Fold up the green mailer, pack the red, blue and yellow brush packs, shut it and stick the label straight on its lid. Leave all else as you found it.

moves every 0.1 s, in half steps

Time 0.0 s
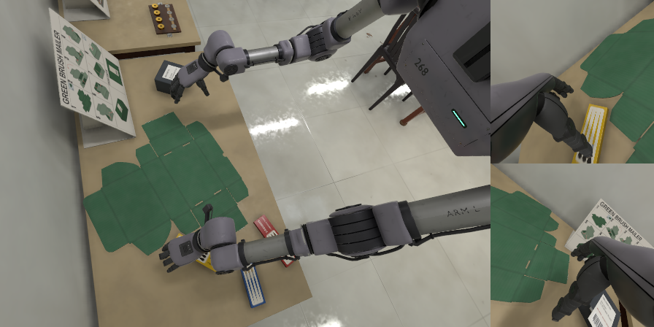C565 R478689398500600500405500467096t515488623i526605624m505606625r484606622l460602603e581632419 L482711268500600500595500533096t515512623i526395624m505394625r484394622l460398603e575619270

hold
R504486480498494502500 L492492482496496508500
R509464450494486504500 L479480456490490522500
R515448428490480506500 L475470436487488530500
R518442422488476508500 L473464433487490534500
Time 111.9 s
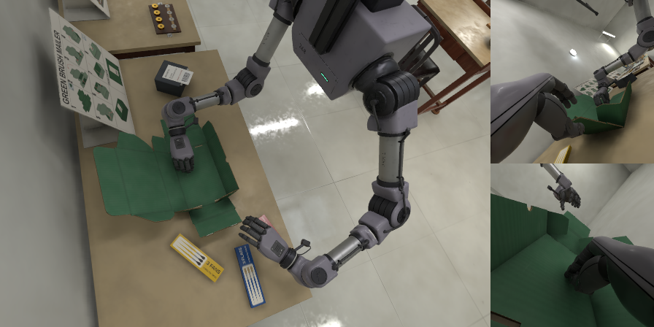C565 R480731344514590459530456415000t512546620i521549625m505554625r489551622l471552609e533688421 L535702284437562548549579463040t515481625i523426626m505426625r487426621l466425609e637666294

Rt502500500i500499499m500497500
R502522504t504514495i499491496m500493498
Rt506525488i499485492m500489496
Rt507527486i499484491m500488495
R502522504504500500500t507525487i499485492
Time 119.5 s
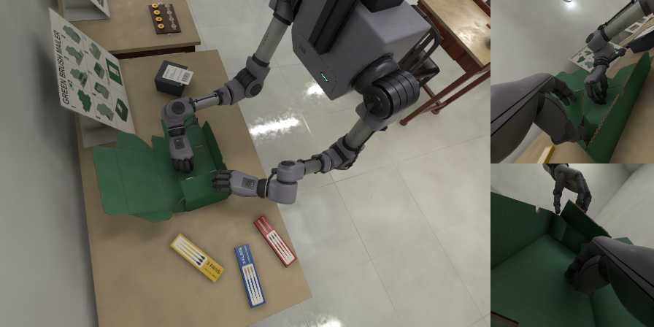C565 R480731343514590458530456415000t511547620i521549625m505555626r489551622l471552609e533688421 L513707322447585507582553478056t515489624i524418625m505417625r486419622l465419610e623696354

Rt507525486i499483491m500486494 L498484500495494466500t500501500i500498500m500499500r500498500l499497499
Rt507524487 L500488502495494474500t500503500i500495500m500496500r500495500l499495500
R506524508 L504496504498496486500t500508500i501490500m500492500r499491500l498492499
L508502506500498494500t500510500i501485500m500490500r499490499l498492498
Rt508523488m500485493 L508504506502498496500t500511500i502483499m500490500r499490499l498492497
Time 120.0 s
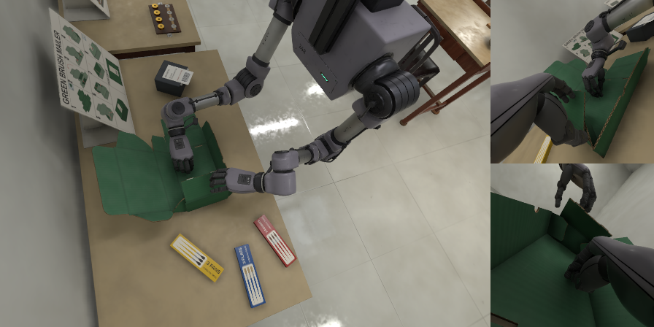C565 R480731343514590458530456415000t511551619i521548625m505555626r489551622l471552609e533688421 L513704321463593503591537481072t515496624i525408625m505410625r485410622l463411609e611697361

L506504506502496498500t500511500i501486499m500489500r499489500
Rt507517491i499487494m500488495 L508504506t500508500i501488497l499494497
Rt506509495i499491496m500490496 L508502506500498498500
Rt504500499i500496499m500493498 L508502504500498498500
Rt503492502i500501501m500495500 L508502504500496498500i500498499
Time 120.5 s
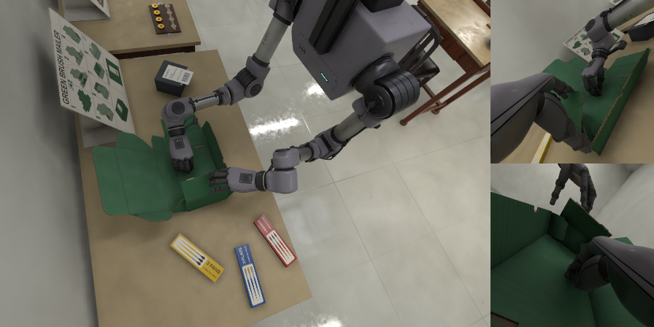C565 R480731343514590458530456415000t511550620i521549625m505556627r489551622l471552609e533688421 L515704322464593503592536484096t515508624i526394624m505399625r484399622l462405607e611697364

L510504504500496498500i500499499
L508504506i500499500
Rt503500500i500499499m500494498 L508504506500498498500i500500499
Rt505513494i499491496m500490496 L508502504500498498500i500501500
R506524506t507524487i499485492m500487494 Li500503501
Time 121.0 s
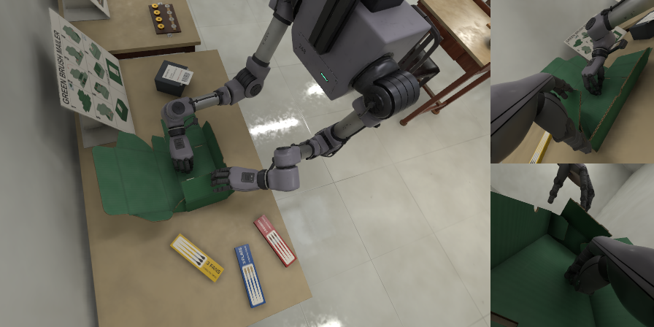C565 R480731343514590458530456415000t511547620i520547624m505555626r489551622l471552609e533688421 L516704323465594502593535487096t515508624i526393623m505399625r484399622l462405607e611696367

Rt508526487i499485492m500486494 L506508502500500506500t500502499i500502501m500497500r500497500l499494497
Rt508524487 L506518504502500522500t500504499i500501501m500495500r500495500
L510526506503500534500t500504499l499494497
Ri499484491m500485493 L512528506503500540500
Rt508523487 L510524506503500534500i500502501
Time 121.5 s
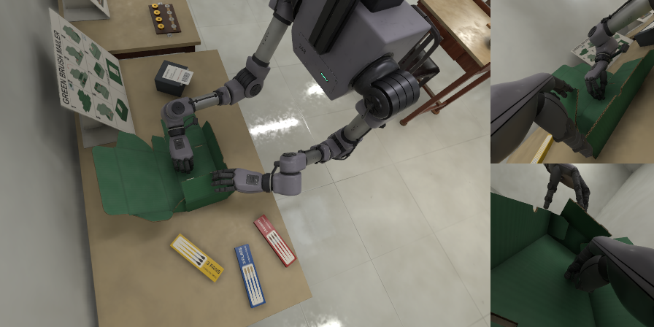C565 R480731343514590458530456415000t511551619i520547624m505555627r489551622l471552609e532688421 L517708323446584503583554487096t515512623i526392623m505394625r484394622l461399604e627695363

L506514502500500518500i500503501
Rt507517491i499488494m500487494 L502506502500500506500
Rt505509495i499493497m500490496 Li500503501
Rt504501499i500497499m500492497 Li500503501
Rt503493502i500502501m500495499 L502504502500502500500t500497501i499508502m500504500r500503500l500502501
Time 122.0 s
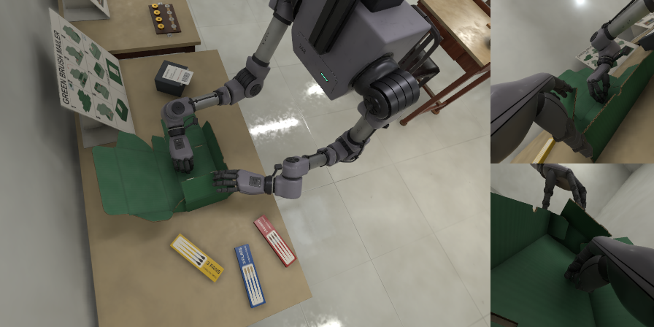C565 R480731343514590459530456415000t511550620i520548624m505556627r489551622l471552609e532688421 L517709323439579503579561488096t515512623i526393624m505394625r484394622l460398603e632694361

Rt503493502 L500504500500504502500t500494501i499512502m500507500r501507500l501505503
Rt502494502i500502501m500495499 L496504498500506504500t500491501i499513501m500510500r501509500l502507503
L496504498500508504500t500490500i499508500m500510500r501510500l502508504
Rt503500500i500500501m500494498 L496504498498508504500t500495500i499506500m500505500r500504500l501503501
Rt505513495i499492497m500490496 L494504498498508506500t500498500i500502500m500501500r500504500l501502501
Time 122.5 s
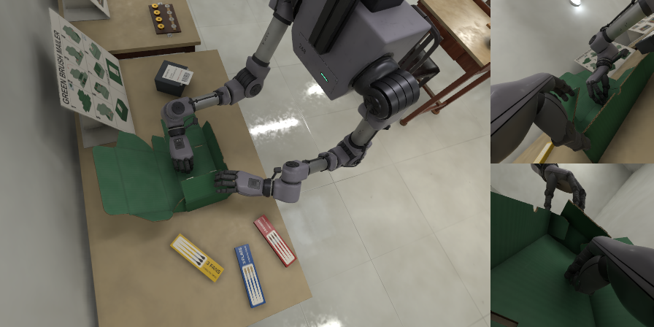C565 R480731343514590458530456415000t511547620i520548625m505556627r489551622l471552609e532688421 L516710323437577506576563484083t516504624i525405625m505407625r485406622l463408608e633694356

Rt507524487i499485492m500486494 L492504498500508506500t499486502i499508501m500502500r501506500l501503501
Rt507525487i499484492 L492502496500508506500t500470501i499515501m500506500
Rm500486494 L492502496498508506500t501459498i498520501m500510500
L492504500498508506500t501469497i499515500m500506500
Rt508523488i499484491m500485493 L492506500500508504500t500481495i499517498m500513499r500502500l501502500
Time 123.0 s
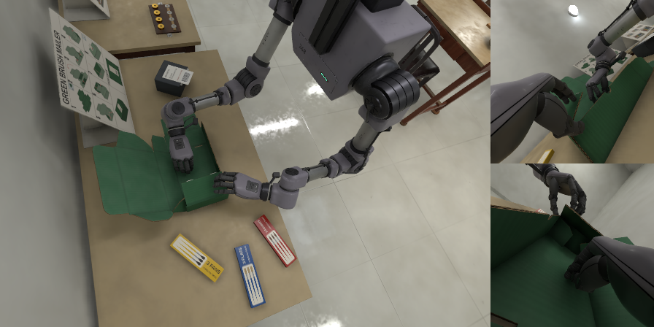C565 R480731343514590458530456415000t511551619i520548625m505555626r489551622l471552609e532688421 L514710322434574510571567478045t517477625i523420626m505415625r486411622l463411609e633694349

L488504500500508506500t499492497i499509498m500508499r501506500l501506500
Ri499484491 L486502500500506506500t499500499i500503499m500504500r501509500l502508500
Rt507516490i499488494m500487494 L490502502500504504500t498506500i500496500m500497501r501510500l502509500
Rt505509495i499493497m500489496
Rt504501499i500497499m500492497 Lt498504500
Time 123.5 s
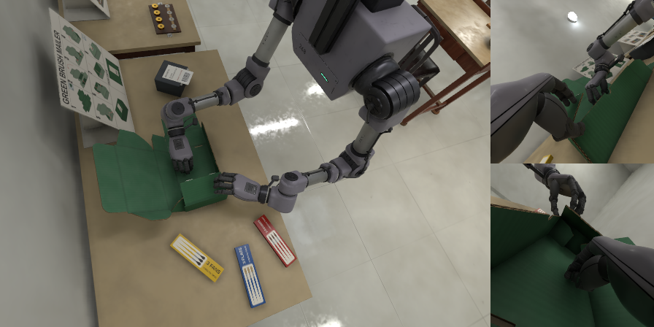C565 R479731343514590458530456415000t511551620i520547624m505556627r489551622l471552609e532688421 L512710321432572513568569476044t517480624i523424625m505420625r487423622l466423609e633694345

Rt503493502i500502501m500494498 Lt498505500i500497500m500499500
Rt503493502m500494499 Lt498505500m500499500
Rt502494502i500502501 Lt498504500
Rt502495501 Li500499500m500499500
Rm500494498 Lt499502500
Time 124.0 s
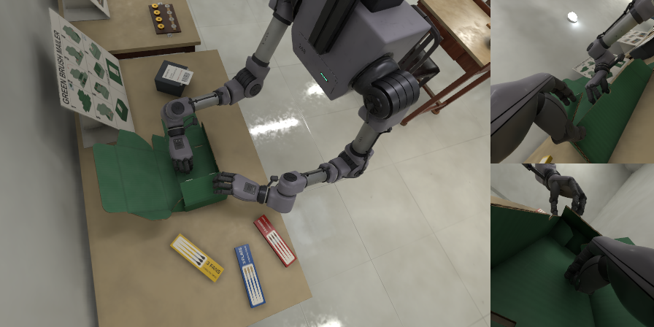C565 R479731343514590458530456415000t511547620i520548625m505557627r489551622l471552609e532688421 L512710322432572514568569475053t516487624i523420625m505419625r487424622l466424609e632694345

R504496504502500498500t503500500i500499500m500492497 Lt499499500i500502500m500502500r500503500l501503500
R508482506504500498500t505513495i499492497m500489496
R502472514504504496500t505512496i500497499m500492496r500502500l500502500
R485470530506510488500t503496501i501509501m500507500r499512501l498507501 Lt500509500i501490500m500490500r498483500l497484499
R469470547506518480500t500475504i502525503m500518500r498523501l495522501 Lt500501500i500500501m500497500r499491500l497487500
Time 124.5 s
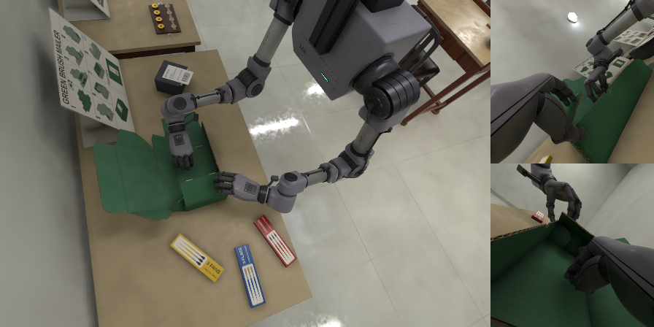C565 R479727346516590460526457413000t511548620i520548625m505556627r489555622l470555610e533689422 L512710322432572514568569475055t515489624i524418625m505418625r486422623l465422610e632694345

R463470555506522476500t499468504i503528502m500523499r498525500l495525500 Li500501500m500501500r500496499l499496500
R465472555505524474500t503472503i502519501m500516499r499516499 Lt500500501i500501500m500501500r500500499l500501500
R471476543506520476500t504486501i501512499m500509499 Lt500505501i500496500m500495500r500495500l500499500
R482488522504512486500 Lt500508500i501493500m500492500r499492500l499497500
R492496506 Li501494500
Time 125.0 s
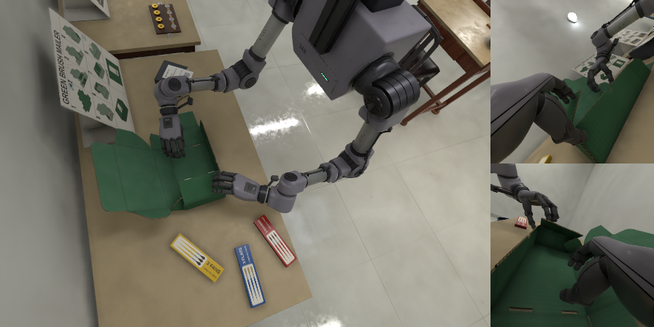C565 R472720358527588461502459409049t514514624i523578626m505579626r486579622l465580610e528691433 L512711322432572514568569476068t515495625i524411626m505412625r486412622l464413609e632694345

Ri500501499 Lt500502500i500496500l500499500
Ll499497499
Lt500499500
hold
R496498502500502498500 L500500500i500502500
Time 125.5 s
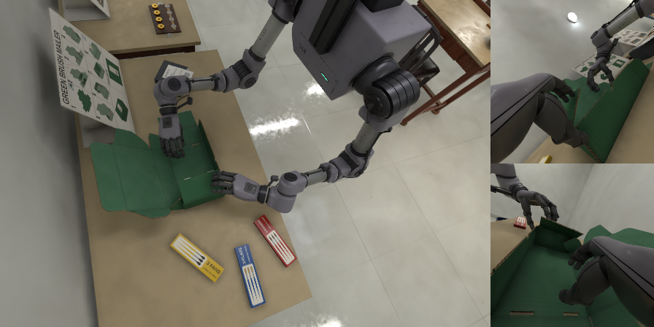C565 R472720358527588461501459409050t515514624i523579625m505579626r486579622l465580610e528690433 L512710322432572514568569475074t515497625i525407626m505410625r485409622l463410609e632694345

R486490508500506496500
R476482516500512490500 Li500503500
R469478529502520482500
R465478537506524476500 Li500503500
R465480539507526474500 Li500503500
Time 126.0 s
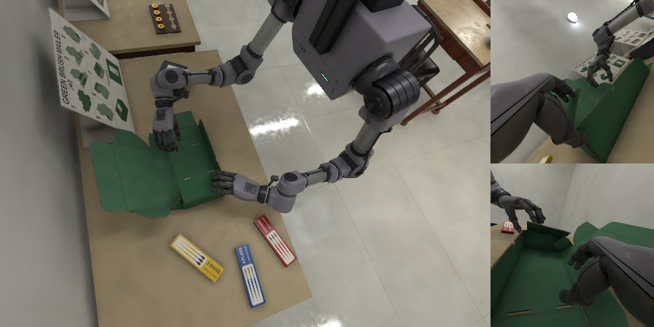C565 R466715363532585458484461409050t515514624i523579625m505579626r486579622l465580610e524690439 L512710322432572514568569476073t515497625i525408625m505410625r485409622l463410609e632694345

R467482535505526472500 Li500504500
R469484533505526472500
R469486529505526472500
R469486527507526472500
R470488525507526472500 Li500503500
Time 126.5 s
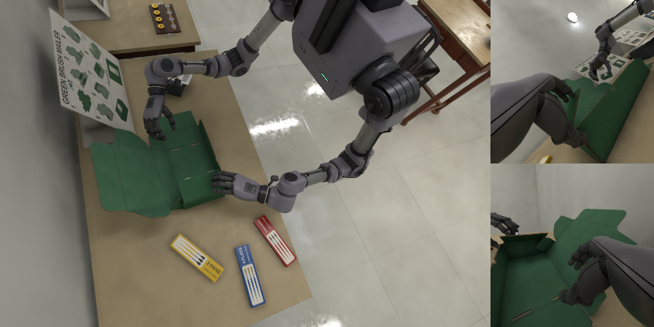C565 R457711371543578454455474414050t515514624i523579625m505579626r486579622l465580610e520689447 L512710322432572514568569476073t515497625i525409625m505410625r485409622l463410609e632694345

R470490523505526472500
R472492521505526474500
R470490519507526472500
R472490519507526472500
R472490519507526472500
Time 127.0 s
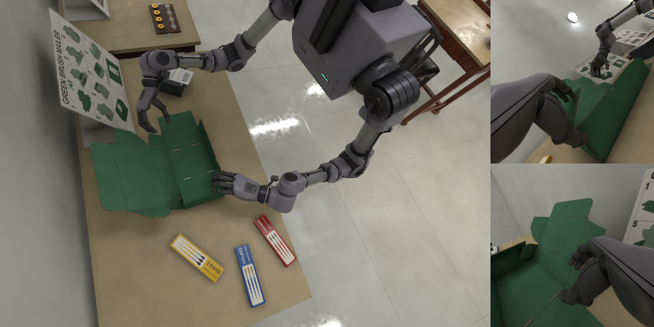C565 R450708376550569448432494427050t515514624i523579625m505579626r486579622l465580610e516688451 L512710322432572514568569476072t515497625i524410625m505410625r485409622l463410609e632694345

R472492519505526474500
R472492519505526474500
R472492521507526472500 Li500502501
R472490521507526472500
R470490523507526472500
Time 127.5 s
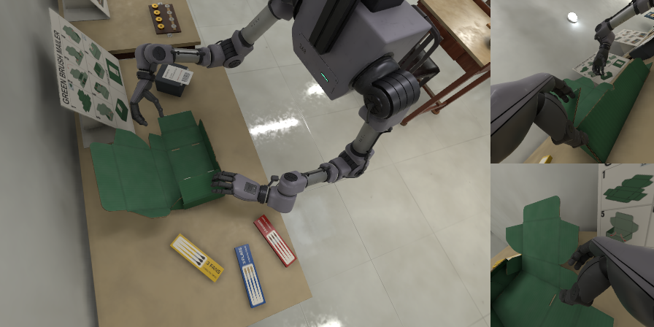C565 R443705381553559439418517446050t515514624i523579625m505579626r486579622l465580610e513686454 L512710322432572514568569476072t515497625i524410626m505410625r485409622l463410609e632694345

R472490523507526474500
R472488525505526474500
R471486527505526474500 Li500501500
R476492516506522476500t500503500i500498500m500498499r500498500
R498512482504512484500t501505499l500498500
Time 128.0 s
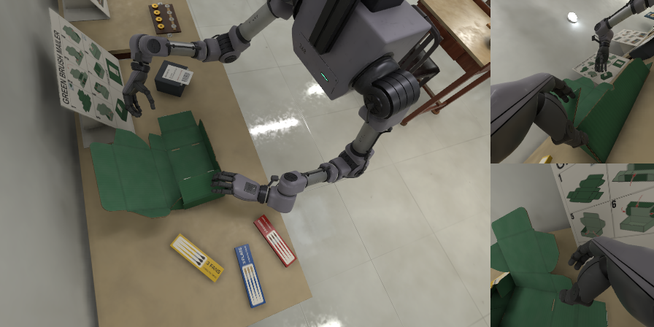C565 R436702387551550430415540467049t515515624i523579625m505579625r486579622l465580610e509683457 L512710322432572514568569476072t515497625i524411626m505410625r485409622l463410609e632694345

R517532448t500501500i500500501m500499500r500499500l500501500
R527540431500500500500t500502500i500499500r500499500l500499500 Li500500499
R527540431t500499500r500500499
R527542433m500499500r500499500l500498500
R525536442
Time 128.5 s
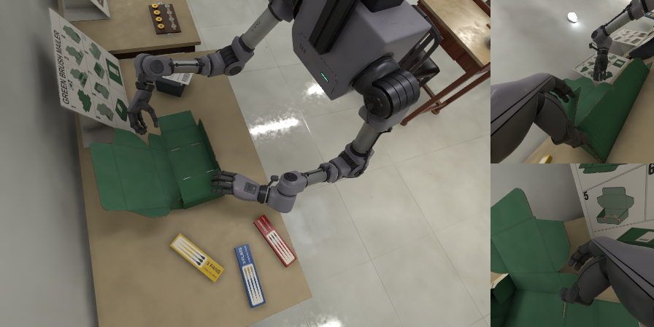C565 R441711371551549429415542468045t515517624i523577625m505578625r487577621l465578610e514686442 L512710322432572514568569476072t515497625i524410625m505410625r485409622l463410609e632694345

R515520466 Li500501501
R506508490
Li500500501
Lt501496500
R502506498
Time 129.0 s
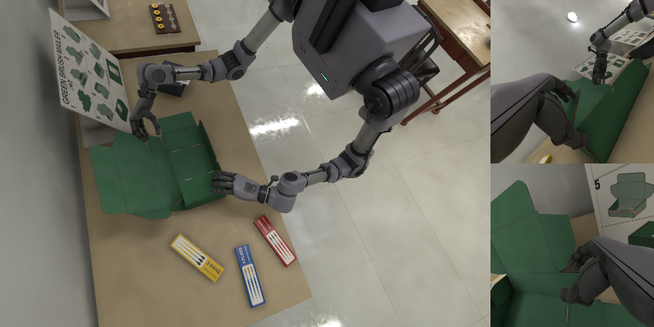C565 R442713367550550429415542468045t515517624i523576625m505577625r487577621l466578610e516686439 L512710322432572513568569476074t515499624i524410626m505410625r485409622l463410609e633694345

R494508496500498498500t500505500i500498500m500498500 Lt501496500
R486510494500496498500t500509499i500496499m500497499 Lt501496501
R480512494500494498500t500500501i500501500m500499500 Lt501495501
R478510494t500499500i500500501m500498500
R490512488500498500500t500501500m500500501l501496500
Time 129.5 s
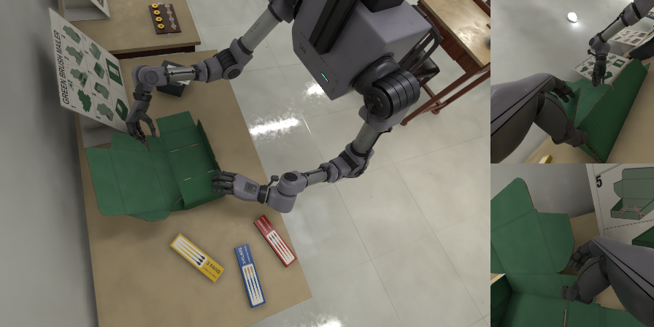C565 R439716366553549431416543466040t515520624i523575625m505575625r487577622l466578610e511683436 L512710322432572513568569476071t516496625i524409626m505410625r485409622l463410609e632694345

R508516480t501509499i500496500m500498500r500499500 Lt499498500
R517518472t500499500i500499500m500499500r500497500l500498500 Li500501499
R521518470t500499501i500497500m500497500l500501500 Lt499499500
R519516468i500499500m500499500r500495500l500498500 Lt499501500
R519514466t500510498i500495499m500498499r500495500l501496500 Lt500502500i500502500
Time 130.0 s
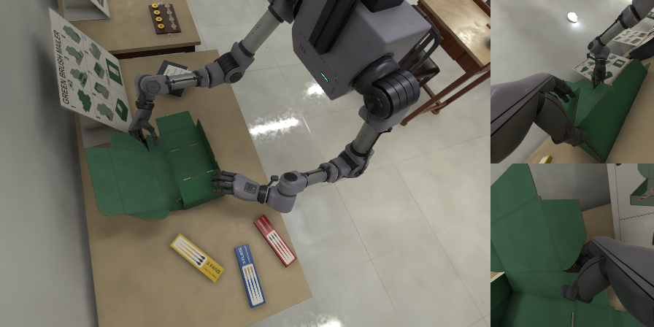C565 R442720359553549431416543465035t515522625i523572626m505572625r487573622l466574610e513683431 L512710322432572514568569476070t515495625i525409625m505410625r485409622l463410609e632694345

R519514464t500502500i500498500m500498500r500499500l500500499
R517512470t500506499i500496500m500498500r500497500l500499500
R510506482t501513496i499492498m500495499r500499500l500498500
Rt500497500i500501500m500499500 Li500502501
R500500500
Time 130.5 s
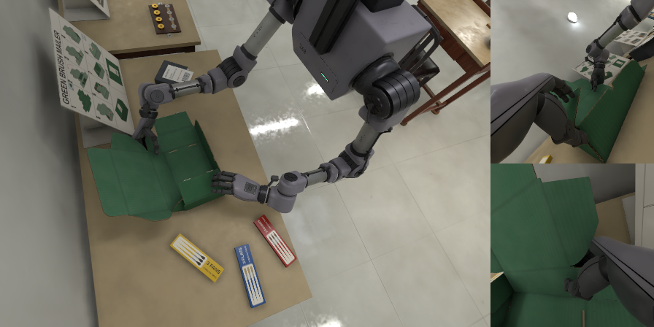C565 R445722353553549431416542465018t516534622i522565624m505568625r487569622l467571610e516683427 L512710322432572514568569476072t515496625i524409625m505410625r485409622l463410609e632694345

Rt499494502i500501501m500499500r500497500l500498500
Rt500501501i500496500m500496500r500495500l501495500
Rr500495500
Rt500504500i500496500m500496500r500495500l501495500
Rt500504500i500496500m500496500r500495500l501494500
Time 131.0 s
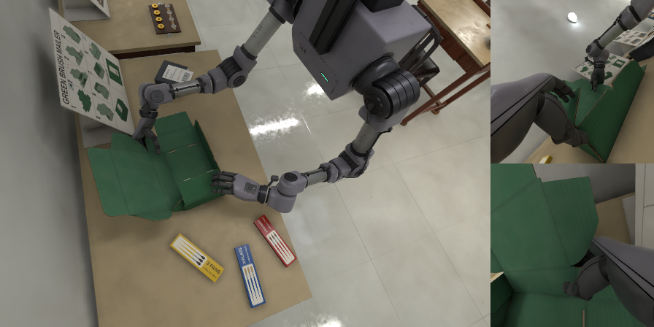C565 R445722352553549431416542465021t515529624i522564625m505565625r488564622l468565610e516683427 L512710322432572514568569476072t515496625i524410626m505410625r485409622l463410609e632694345

Rt500504500i500496500m500496500r500495500l501494500
Rt500503500i500496500m500496500r500495500l501494500 Li500502500
Rt500504500i500496500m500496500r500495500l501494500
Rt500504500i500501500m500496500r500495500l501494500
Rt500504500m500496500r500495500l501495500
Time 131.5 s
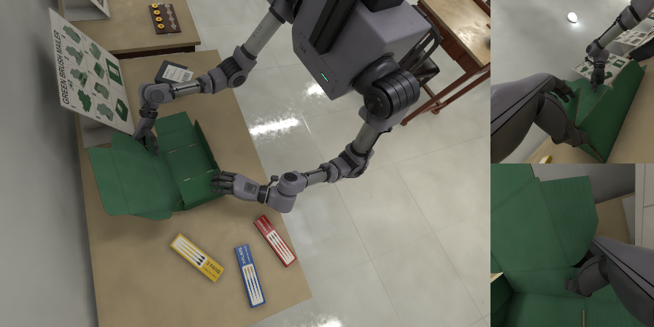C565 R445722352553549431416542465009t515535624i522560625m505558625r488556622l470555610e516683427 L512710322432572514568569475071t515496625i524410625m505410625r485409622l463410609e632694345

Rt500504500m500496500r500495500
Rt500504500m500495500
Rt500504500m500501500r500499500
Rt500504500m500501500
Rt501508497i500496499m500497499l500501500
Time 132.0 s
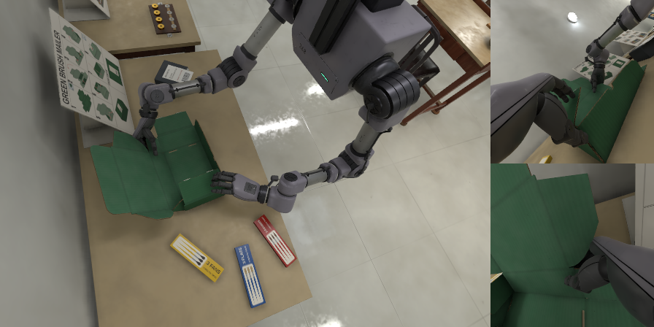C565 R445722352553549431416542465004t515540625i522561625m505556625r489552622l471553610e516683427 L512710322432572514568569475071t515496625i524410625m505410625r485409622l463410609e632694345

Rt502521491i499489496m500492497r500499499
Rt504531483i499483493m500489495r500498499
Rt504530483i499485494r500496498
Ri499485494m500489494r501494497
Rm500488494
Li500501500
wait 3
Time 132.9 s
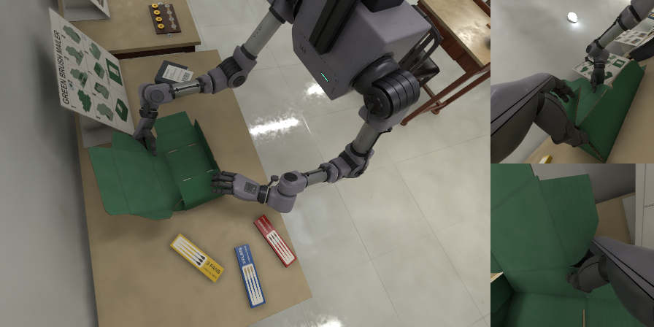C565 R445722352553549431416542465000t515544623i521558624m505554625r489552622l471553610e516683427 L512710322432572514568569476072t515496625i524410625m505410625r485409622l463410609e632694345

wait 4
R502498502498500504500
R508494504492500516500
R514492506489500528500
R520490508487500534500
R520490508487500534500
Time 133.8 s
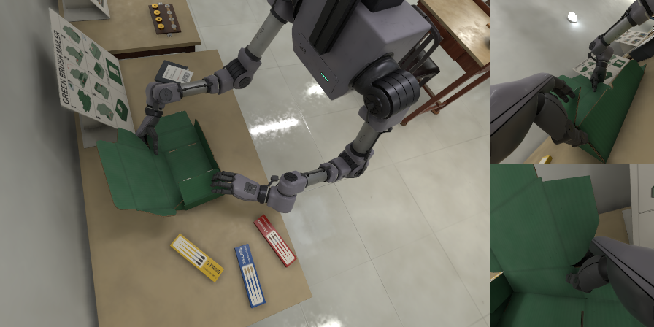C565 R447721353544553428410525463000t515544623i521558624m505554625r489552621l471553610e523688430 L512710322432572514568569476072t515496625i524410625m505410625r485409622l463410609e632694345

R518492508485500534500
R518494508485500534500t504528485i499484493m500488494
R520496508485500534500
R520496508487500534500
R520498510487500534500
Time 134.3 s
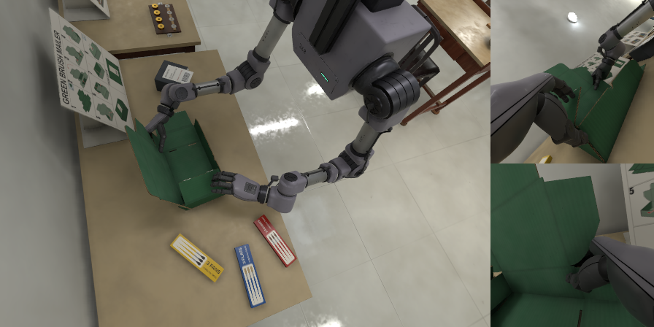C565 R452719355527554421408491462000t516544623i521558624m505554625r489551621l471553610e535693436 L512710322432572514568569475071t515496625i524410625m505410625r485409622l463410609e632694345

R520500508485500534500
R522502508485498534500
R518500508489498530500
R510500504494500518500
Rt503527485i499482492r500498499 Lt500499500
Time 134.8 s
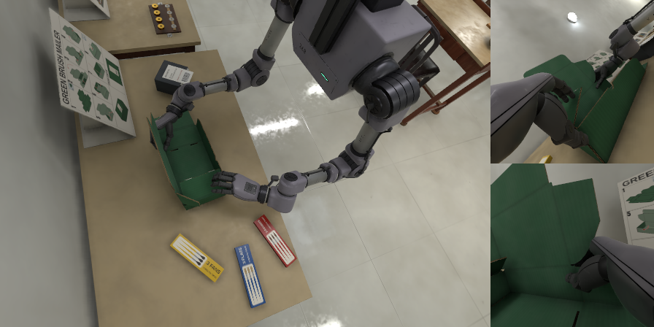C565 R455719357514550415414463464000t516545623i522559625m505553625r489549620l471553610e542695442 L512710322432572514568569475073t515498624i524411625m505410625r485409622l463410609e632694345

R502502498500500502500 Lt501498500
R502502498 Li500499500
Lt501497500
L498502502i500501500r500502500l500502501
L492502508500502496500t501492501i500504501m500502500r501506500l501505501
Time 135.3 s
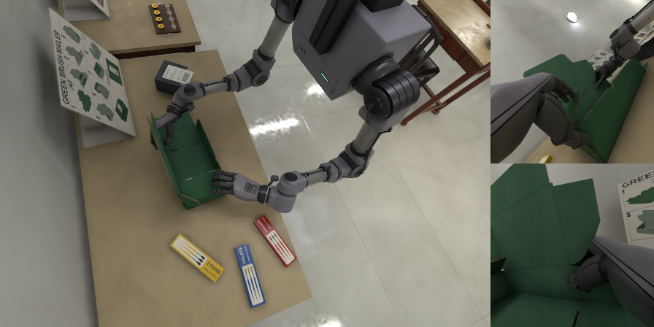C565 R455719357514550415414463464000t516545623i522559625m505553625r489549620l471553610e542695442 L512711322432572514568569475073t515498624i524410625m505410625r485410622l463411609e632694345

L486502514498502488500l501506501
Rt502526486m500488493r500499500 L484504516496502482500t501491501i500504500m500502500r500505500
L486506514494504478500t500494500
L490508510493506474500i500502500m500502500l500501500
L490510508493508472500t500496500i500503500m500503500r500502500l500502500
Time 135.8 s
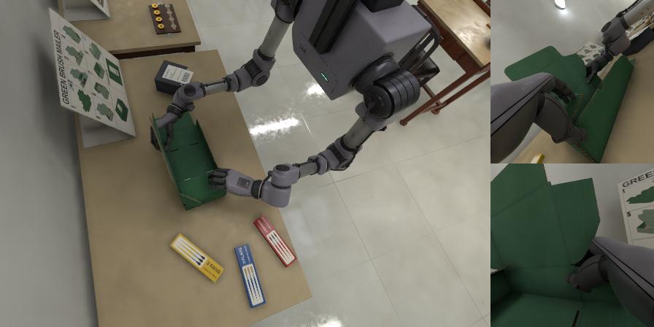C565 R456719357514550415414463464000t516545623i522559625m505553625r489550621l471553610e542695442 L510712325447584513578554470062t515491625i524415626m505413625r486417622l464417610e622696352

L492512506493508472500t500495500i500504500m500503500r500503500l501503500
L494514504494508476500t500495500i500504500m500503500r500504500l501503500
L496518504494508478500t500495500i500504500m500503500l501503500
L496518504494508480500t500495499i500505499m500503499r500503500l501503500
L496518502496504484500t499495499i500505499m500504499r500503500l501503500
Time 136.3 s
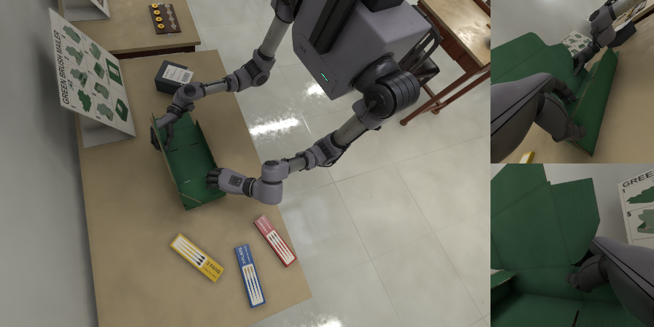C565 R456719357514550415414463464000t516545623i522559625m505553625r489550621l471553610e542695442 L509716326465593511585536462052t516485624i523421625m505417625r486421622l465422610e609697356

L498522500496500488500t499493499i500505500m500505500r500504500l501503500
L500524498498494492500t499493499i500504500m500505500r500505500l501504500
L500522498498492496500t499496500r500501500
Rt501526486m500487493r500499500 L500514498t499499500m500502500l501503500
Lt499501500
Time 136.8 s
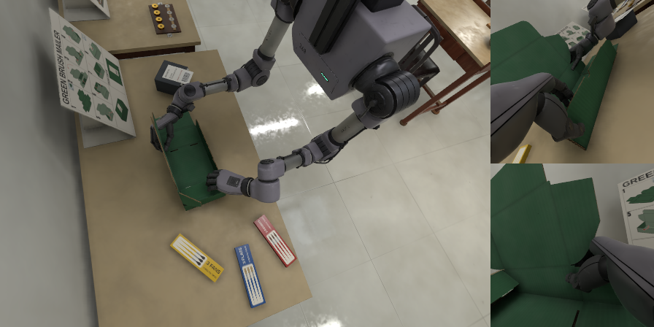C565 R456719357514550415414463464000t516545623i522559625m505553625r489550621l471553610e542695442 L509721326469595508588532464043t516482624i523425625m505423625r486422622l466427610e607697360

Rr500501500 Lt499502500i500499500
Ll500499500
Lt499502500
Rt501525487r500497499 Lm500499500r500501500
Lt499502500i500499500r500499500l500499500
L502506498t499507501i501493501m500493501r499494501l499493500
Ri499481492r500499499 L504506496t499515501i502484501m500485501r499486501l497484499
L504504496t500518500i502482500m500482500r499487500l496482497
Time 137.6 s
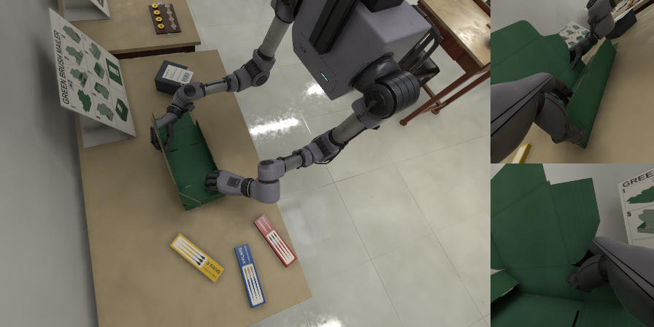C565 R456719357514550415414463464000t516544623i521559625m505553625r489550621l471553610e542695442 L510721326469595508588532464067t515494625i524412626m505412626r485410622l463413609e607697359

L504502496i501486499r499489499l498489497
Rr500497499 L504502498r499491499l499494498
L504502498m500498500r499493499
L504504496t500501500
Rr500499500 L504504496r500500501
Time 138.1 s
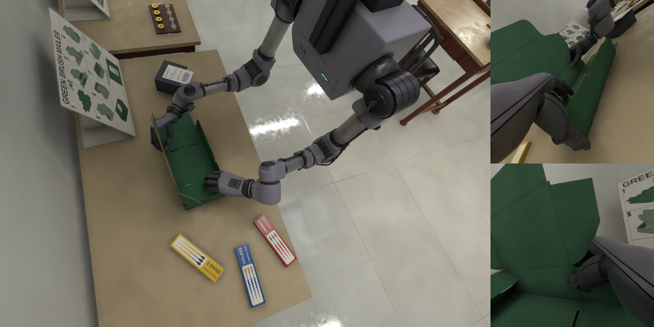C565 R456719357514550415414463464000t516544623i521558625m505553625r489549621l471553610e542695442 L511722325469595508588532464087t515504624i525402625m505401625r484399621l462404606e609697358

L504502496r500503501
L504502496
Rt500526487r500500499 L504502496r500504500
L504502498i500501500m500502500
L504498500500496494500t500499500m500503500r500505500l500501500
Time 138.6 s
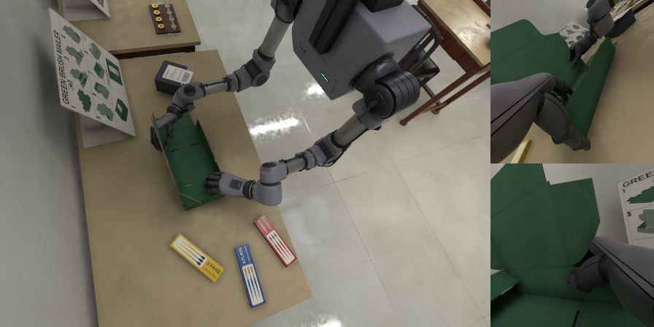C565 R456719357514550415414463464000t516544623i521558625m505553625r489550621l471553610e542695442 L512722324469595508588531464087t515504624i525403625m505401625r484400621l462404606e610697357

Rr500497499 L502496502500492490500t500501500i500500501m500502500r500504501l500499500
L500494502498494486500t500501500i500499500l500499500
L498494498498502484500r500504501l500500501
L498498490498518488500m500499500l500501500
L498502484498530492500t500497500i500502500m500502500r500502500
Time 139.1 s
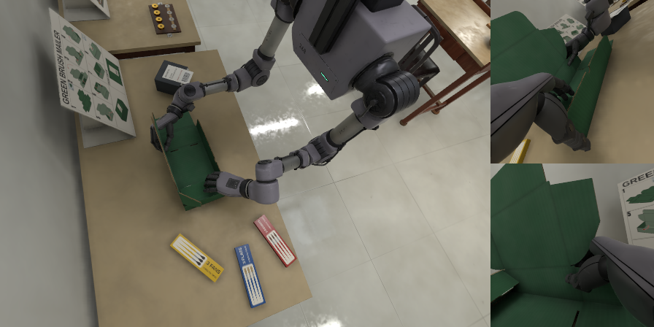C565 R456719357514550414414463464000t516544623i521558625m505553625r489549621l471553610e542695442 L512721323479598507589522459087t515505624i525402625m505403625r485402622l462405606e604697357

Rr500499500 L498504480498536494500t500498500m500501500l500502501
L494504482500538496500t500492501i500505501m500503500r500502500
L490504482500538496500t500493501l501506503
L486504484498538496500t500494501i500504501m500503500r500502501
Rm500487492r500500499 L484504484498538496500t500496500m500503500r500502501
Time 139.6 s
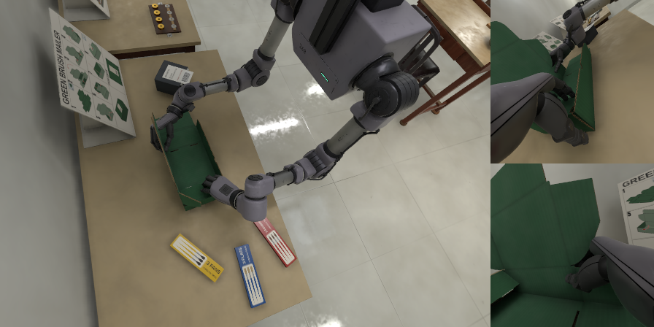C565 R456719357514550415414463464000t516544623i521558625m505553625r489550621l471553610e542695442 L510722319486598511570518431074t515496625i525408626m505405625r485403622l463410609e597695341

L484504486498538496500i500502500
L486502488500530498500r500501500l500501500
Rt500525487r500498499 L486502492502524500500t500499500i500503499m500503500l500502501
L490504494504518502500t500498500i500503500m500503500
L492504496504514504500i500503500m500503500l500502500
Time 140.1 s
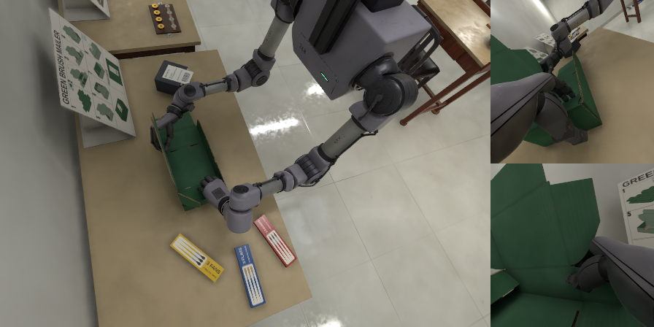C565 R456719357514550414414463464000t516544623i521558625m505553625r489550620l471553610e542695442 L506722317489598516552519417069t515493625i524410626m505408625r485405622l463412609e586691333

L492504498504510504500t500497500i500504500m500503500l501503500
L492504498504510504500m500503500
L492502498504510506500t500498499i500504500m500503500l500501500
L492502498506510506500t500497499i500504500m500503500l500502500
L492504498506510504500t500497499i500505500m500504500l501503500
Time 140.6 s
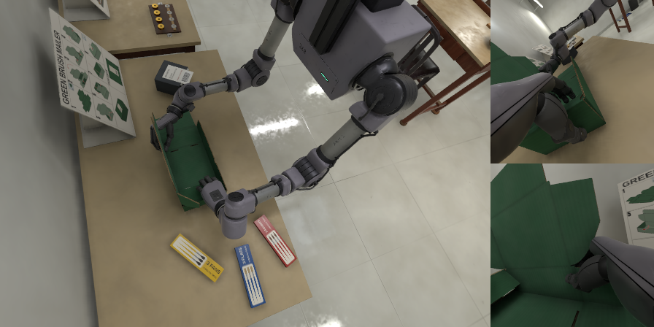C565 R456719357514550414414463464000t516544623i521558625m505553625r489549620l471553610e542695442 L504723317486597522542526413062t515489624i524413625m505412625r485405622l464416609e584689330

L494504498504510504500t500496500i500506500m500505500l501504500
L496502500t500496500i499506500m500505500l501504500
Lt500496500i499506500m500505500l501503500
Lt500496500i499506500m500504500l501503500
Li500506500m500504500
